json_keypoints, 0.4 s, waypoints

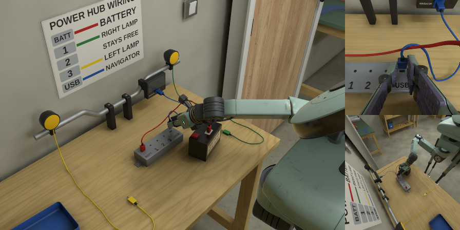R 738 -121 944, 74 -1 -68, -1 -100 1, 17. Camera 19 647 1823, 54 -57 -62, -72 -69 0
{"arm": {"points": [649.5, -119.8, 1024.8, 738.2, -102.9, 943.6, 737.8, -139.7, 943.9]}}

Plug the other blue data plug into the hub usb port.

{"arm": {"points": [648.1, -119.7, 1015.7, 736.7, -111.2, 934.6, 736.6, -131.2, 934.8]}}
